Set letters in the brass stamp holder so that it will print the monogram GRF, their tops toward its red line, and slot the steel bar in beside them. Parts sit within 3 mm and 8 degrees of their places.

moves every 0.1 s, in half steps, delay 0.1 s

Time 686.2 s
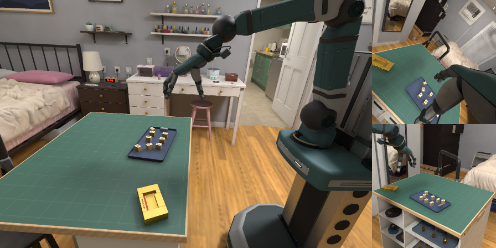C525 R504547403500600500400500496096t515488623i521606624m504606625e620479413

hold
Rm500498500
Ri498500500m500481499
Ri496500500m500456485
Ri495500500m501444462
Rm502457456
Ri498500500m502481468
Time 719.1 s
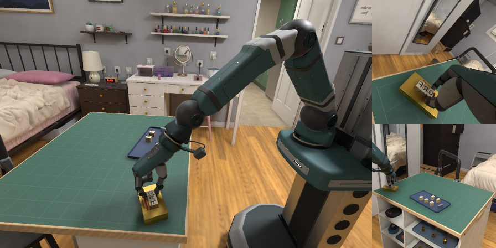C525 R483598345500600498407499462009t515529624i515562625m507545563e578500391

R500500500500500500500
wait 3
Rt500504499i501496499
Rt499500500i500499500
R500502500t500498500i500502500
Rt500496500i499504500
R500500500t501490500i500512500m500500502
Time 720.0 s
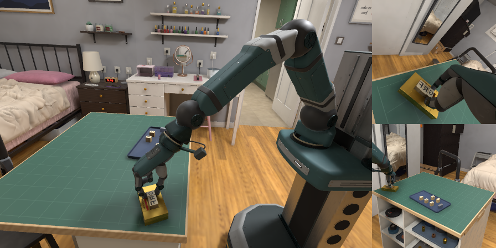C525 R483599345499600498407499462011t514528624i515563626m507545563e577500391

Rt501486500i500516499m500497504
Rt500491500i500512499m500499506
Rt500497500i500504500m499500506
Rm499500506
Rm500500506
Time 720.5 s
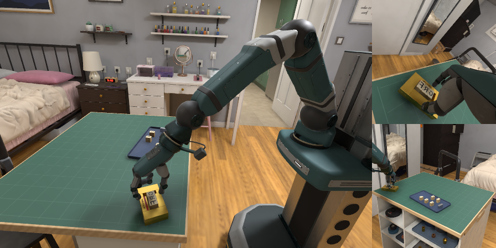C525 R483599345499600498407499462030t515516624i515578625m507544568e577501391

Ri500499500m500500504
hold
R500490500
R500470500
R502456516500502500500
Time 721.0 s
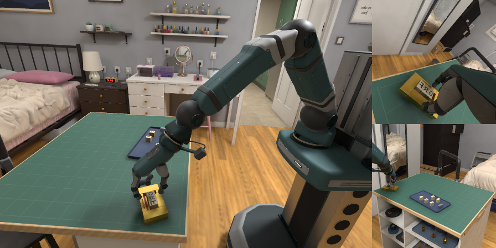C525 R483598345499600498407499462028t515517624i515577625m506544574e578500391

R501454547500506500500
R501466581500512500500
R501484609502516500500
R501498623502518498500
R500502629502520498500
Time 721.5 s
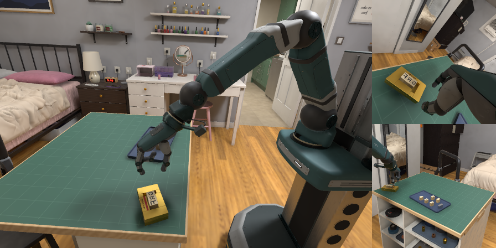C525 R483589361499600498405498470028t515517624i515577625m506544574e584494398

R500504631502522500500
R500504631502522500500
R500502631502522498500
R500504631504522499500
R502506632504522499500
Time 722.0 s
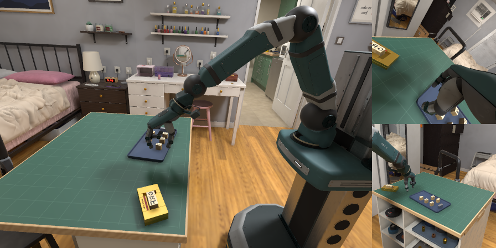C525 R484589395499600500400499491028t515517624i515577625m506544574e587490409

R501506633502522498500
R501508633502522500500
R502514632502522500500
R501516621502520498500
R501518607502518500500
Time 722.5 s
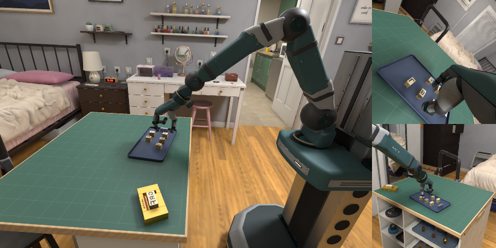C525 R484592429500600501401500512028t515517624i515577625m506544574e586491419

R502514583502514500500
R502510557502508500500
R499506534502504500500
R500502516
hold
